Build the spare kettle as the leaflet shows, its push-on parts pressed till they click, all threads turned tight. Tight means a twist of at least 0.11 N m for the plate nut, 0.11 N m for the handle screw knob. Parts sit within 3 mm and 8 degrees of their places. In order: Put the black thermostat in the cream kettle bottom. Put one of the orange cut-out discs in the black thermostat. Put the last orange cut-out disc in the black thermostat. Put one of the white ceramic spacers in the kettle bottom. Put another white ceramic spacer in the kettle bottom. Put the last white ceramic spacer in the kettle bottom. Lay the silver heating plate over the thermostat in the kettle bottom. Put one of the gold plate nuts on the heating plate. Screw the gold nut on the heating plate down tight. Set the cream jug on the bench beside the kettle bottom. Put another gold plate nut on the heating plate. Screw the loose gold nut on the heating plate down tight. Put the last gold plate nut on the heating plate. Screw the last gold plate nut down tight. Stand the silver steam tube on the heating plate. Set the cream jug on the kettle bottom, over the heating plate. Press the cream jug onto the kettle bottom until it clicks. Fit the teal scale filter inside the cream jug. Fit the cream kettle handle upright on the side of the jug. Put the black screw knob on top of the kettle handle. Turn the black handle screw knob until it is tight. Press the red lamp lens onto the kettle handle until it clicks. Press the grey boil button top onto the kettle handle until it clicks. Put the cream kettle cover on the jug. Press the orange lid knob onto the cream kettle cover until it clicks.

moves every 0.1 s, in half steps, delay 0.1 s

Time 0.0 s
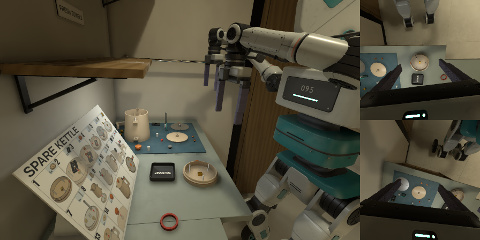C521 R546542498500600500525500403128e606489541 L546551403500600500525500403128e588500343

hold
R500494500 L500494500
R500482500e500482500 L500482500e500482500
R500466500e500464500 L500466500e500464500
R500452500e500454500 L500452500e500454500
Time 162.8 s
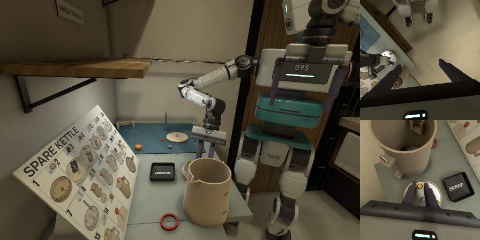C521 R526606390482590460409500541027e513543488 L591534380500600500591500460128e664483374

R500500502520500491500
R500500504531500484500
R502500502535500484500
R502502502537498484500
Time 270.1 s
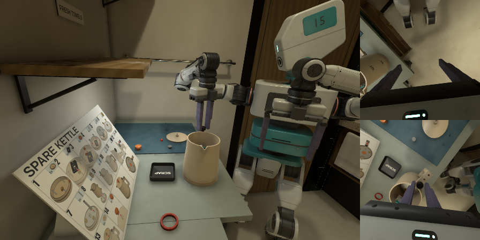C521 R529572421501600500579499561033e508533488 L591573380500600500591500460128e664522374

R500502500500380500500
R500500500500380500500
R500500500500382500500e500502498
R500500500500382500500
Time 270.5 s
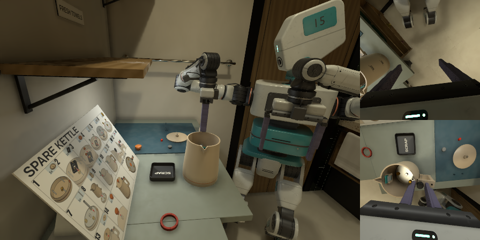C521 R529572421500600500502500600033e507535487 L591573380500600500591500460128e664522374

R500498500500380500500
R500500500500384500468
R500502500500422500500
R500500500500468500500e500496504
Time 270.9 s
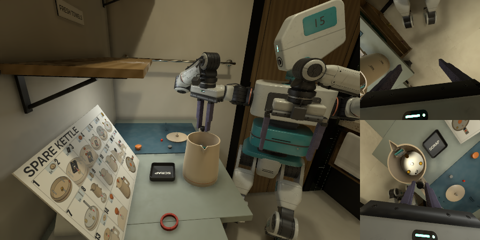C521 R529572421500600500426500568033e507536486 L591573380500600500591500460128e664522374

hold
hold
hold
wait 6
R500498500500550500500
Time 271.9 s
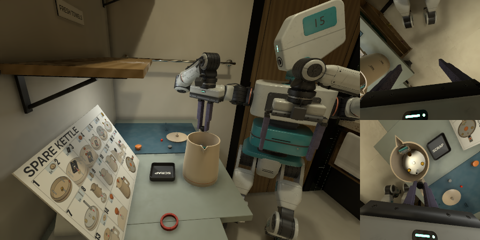C521 R529572422500600500422500562022e507536486 L591573380500600500591500460128e664522374

R500498500500600500500
R500498500500618500500
R500498500500618500500e502488504
R500498500500618500500
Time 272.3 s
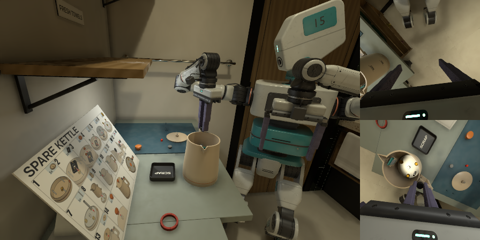C521 R529572422500600500470500595022e507536486 L591573380500600500591500460128e664522374

R500498500500620500500
R500498500500620500500
R500498500500618500500
R500498500500618500500e502490504
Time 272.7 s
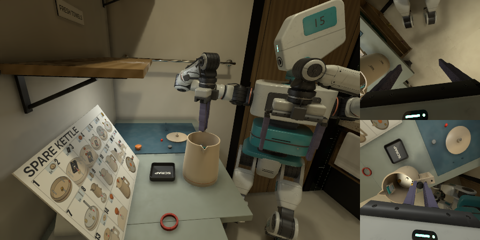C521 R529572421500600500556500583022e507534487 L591573380500600500591500460128e664522374

R500498500500620500500
R500498500500620500500
R500498500500618500500
R500498500500618500500e502490502
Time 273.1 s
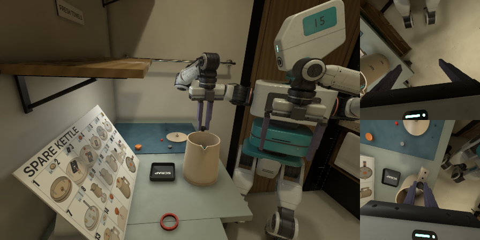C521 R529572421500600500600500509022e508533488 L591573380500600500591500460128e664522374

R500498500500620500500
R502498500500620500500
R502498500500618500500
R500498500500618500500e502490504
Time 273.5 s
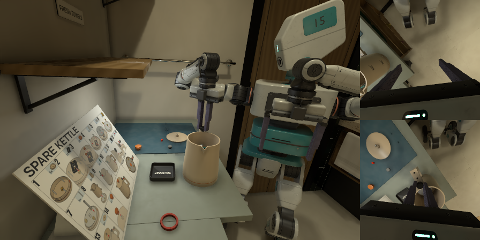C521 R529572421500600500569500428022e508532489 L591573380500600500591500460128e664522374

R500498500500620500500
R500498500500620500500
R500498500500618500500
R500498500500618500500e502490504
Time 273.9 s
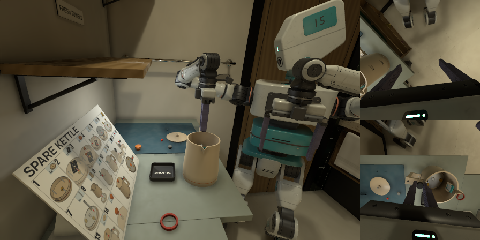C521 R529572422500600500487500401022e508530489 L591573380500600500591500460128e664522374

R500498500500612500510
R502498500500570500500
R500498500500526500500
hold
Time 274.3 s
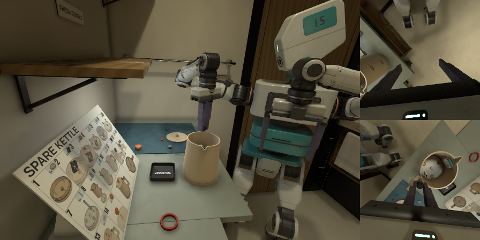C521 R529572422500600500423500436022e508529490 L591573380500600500591500460128e664522374

hold
hold
R500502500500490500500
R500502500500450500500
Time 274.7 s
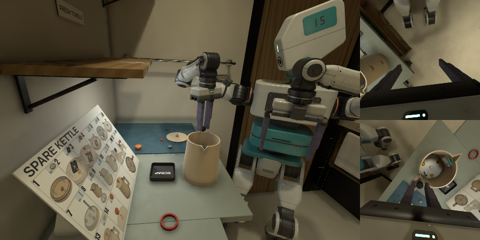C521 R529572421500600500422500438032e509529490 L591573380500600500591500460128e664522374

R500500500500406500500
R500500500500384500500e500502500
R500500500500380500500
R502500500500382500500
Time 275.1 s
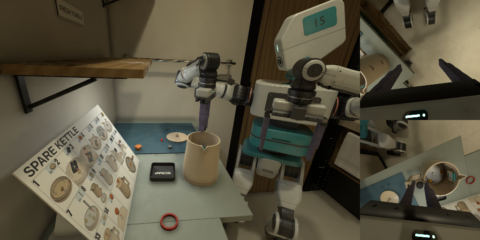C521 R529572421500600500470500405032e508530489 L591574380500600500591500460128e664522374

R500500500500382500500
R500500500502380500500e500500496
R500500500502380500500
R500500500500382500500
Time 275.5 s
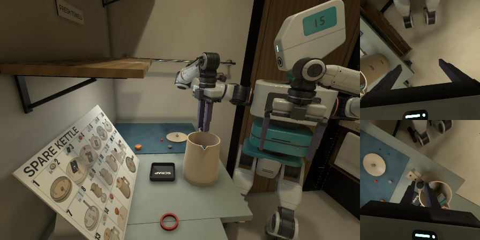C521 R529572421500600500556500417032e508531489 L591573380500600500591500460128e664522374

R500500500500382500500
R500500500500380500500
R500500500500380500500e500500500
R500500500500382500500
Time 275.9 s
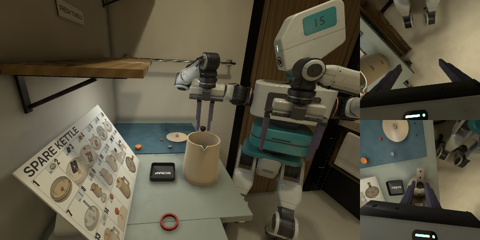C521 R529572421500600500600500492032e508533488 L591573380500600500591500460128e664522374

R500500500498382500500
R500500500500380500500
R498500500500380502500
R500500500500382500500e500502498
